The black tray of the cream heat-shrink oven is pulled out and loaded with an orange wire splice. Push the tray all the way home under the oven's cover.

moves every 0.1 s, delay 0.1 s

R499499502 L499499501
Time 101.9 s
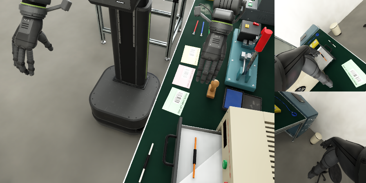C553 R435614364500600500466500406081t513490603i518589604m503590605r489590602l476588586e393563443 L554632374500600500534500594081t513510603i518411604m503410605r489410602l476412586e593566461

Le506510500
L500499502e513525500
Le519538502
R500499501 Le520546499
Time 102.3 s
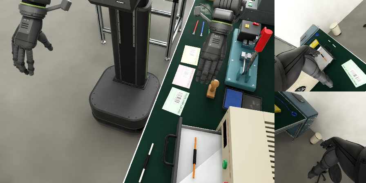C553 R435614364500600500466500406081t513490603i518589604m503590605r489590602l476588586e393563443 L554632374500600500534500594081t513510603i518411604m503410605r489410602l476412586e596571461

Le518548497
Le515547495
R499500501 Le512545494
Le509542493
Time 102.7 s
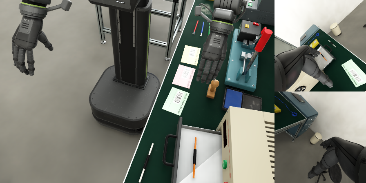C553 R435614364500600500466500406081t513490603i518589604m503590605r489590602l476588586e393563443 L554632374500600500534500594081t513510603i518411604m503410605r489410602l476412586e601586461

Le507538493
Le505537492
Le503535490
Le502533490
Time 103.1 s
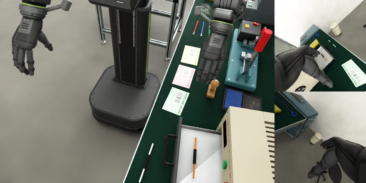C553 R435614364500600500466500406081t513490603i518589604m503590605r489590602l476588586e393563443 L554632374500600500534500594081t513510603i518411604m503410605r489410602l476412586e603598459

L494502497500495500500e501524486
L487506492500487500500e498513478
L478511485500480500500
L470515480500476500500
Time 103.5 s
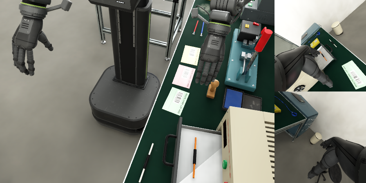C553 R435614364500600500466500406081t513490603i518589604m503590605r489590602l476588586e393563443 L551633372500600501524499597081t513510603i518411604m503410605r489410602l476412586e602604453

L465519476499475500500
L463521474499474500500
L467520477499477500500
L473516482499481500500
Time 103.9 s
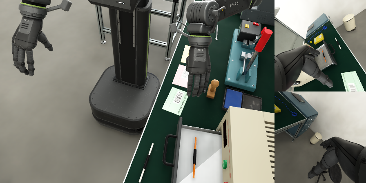C553 R435614364500600500466500406081t513490603i518589604m503590605r489590602l476588586e393563443 L542639365500600501500499600081t513510603i518411604m503410605r489410602l476412586e600603441

L479512487499486500500
Re500501499 L482511490500489500500e486497471
Re500501499 L483510491500490500500e486489473
L481512487499486500500e480477469
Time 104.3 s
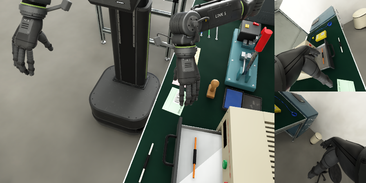C553 R435614364500600500466500406081t513490603i518589604m503590605r489590602l476588586e393563443 L534644360499600501483499599081t513510603i518411604m503410605r489410602l476412586e594603426

L477516482499481499500e469468458
L473520478500477499500e459463451
L469524476500475499500e450464448
L467525475500474499500e441468448
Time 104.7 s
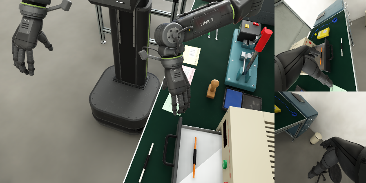C553 R435614364500600500466500406081t513490603i518589604m503590605r489590602l476588586e393563443 L526650353500600501462499592081t513510603i518411604m503410605r489410602l476412586e583593412

L467527475499474499500e436477451
L467527475499474500500e434485456
L467528475499474500500e432494460
L468529475499474500500e432502465
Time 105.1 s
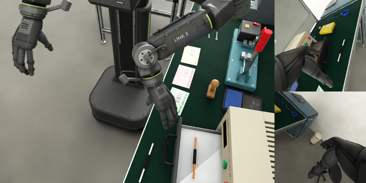C553 R435614364500600500466500406081t513490603i518589604m503590605r489590602l476588586e393563443 L516659344500600501437499578081t513510603i518411604m503410605r489410602l476412586e563587398

L468530474499474500500e431509469
L470531474499474500500e433517474
L471533475499474500500e433522479
L475533476499474500500e435527484
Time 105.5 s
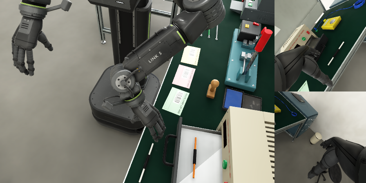C553 R435614364500600500466500406081t513490603i518589604m503590605r489590602l476588586e393563443 L508668337500600501419500559081t513510603i518411604m503410605r489410602l476412586e547588390

L480533477499474500500e438531489
L488530481499475500500e447531494
L497525486499475500500e454528497
L502517492499480500500e465520499
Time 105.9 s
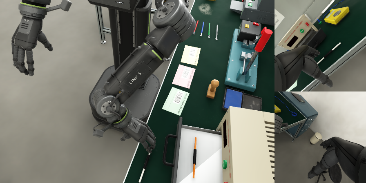C553 R435614364500600500466500406081t513490603i518589604m503590605r489590602l476588586e393563443 L502678329500600501406500534081t513510603i518411604m503410605r489410602l476412586e528597386

L503509496499487500500
hold
hold
hold
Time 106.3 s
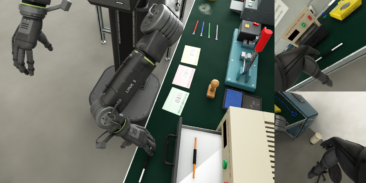C553 R435614364500600500466500406081t513490603i518589604m503590605r489590602l476588586e393563443 L503682327500600500402500520081t513510603i518411604m503410605r489410602l476412586e520601386

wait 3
L500498502
L500498503
hold
hold
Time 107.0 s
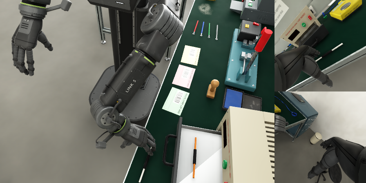C553 R435614364500600500466500406081t513490603i518589604m503590605r489590602l476588586e393563443 L503682328501600500402501520081t513510603i518411604m503410605r489410602l476412586e520601386

hold
L507498502500500501500
L514498502
L520498501
L524498501
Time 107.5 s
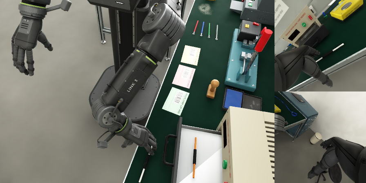C553 R435614364500600500466500406081t513490603i518589604m503590605r489590602l476588586e393563443 L505681328500600500402500520081t513510603i518411604m503410605r489410602l476412586e523600386

L530499498
L537499495
L543499493e524499501
L548499492e524499501
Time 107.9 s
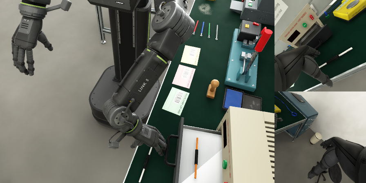C553 R435614364500600500466500406081t513490603i518589604m503590605r489590602l476588586e393563443 L515681327500600500402500520081t513510603i518411604m503412606r489410602l476412586e531599386

L551499491e524499502
L551499491m500497499e526503503
L546499492e526508503
L541499494
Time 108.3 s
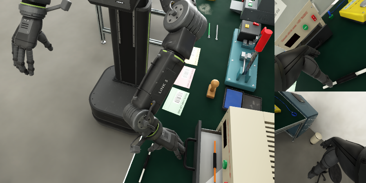C553 R435614364500600500466500406081t513490603i518589604m503590605r489590602l476588586e393563443 L530681324499600500402499520081t513510603i518411604m503412606r489410602l476412586e539599387

L532499495m500497499
L526499497
L518499498m500497500
L513499499
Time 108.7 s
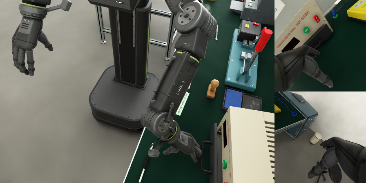C553 R435614364500600500466500406081t513490603i518589604m503590605r489590602l476588586e393563443 L541681322500600500402499520081t513510603i518411604m504411605r489410602l476412586e545600388

hold
hold
Lm500494498
hold
